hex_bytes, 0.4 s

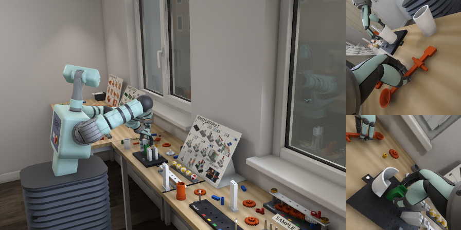R -188 740 1947, -3 100 -3, 89 4 46, 37, tips 12 14 104, 18 64 105, 3 64 105. L -205 800 2186, 0 100 0, -16 0 99, 5, tips 14 -31 103, 18 -49 103, 4 -48 101. Base. Camera 816, -1 27 96, 100 3 0

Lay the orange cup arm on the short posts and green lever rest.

6098CE67D7FB7FC7D48978008008008008008008008008008166B850B7EA8035D5FFF800800800800800800800800800800800800
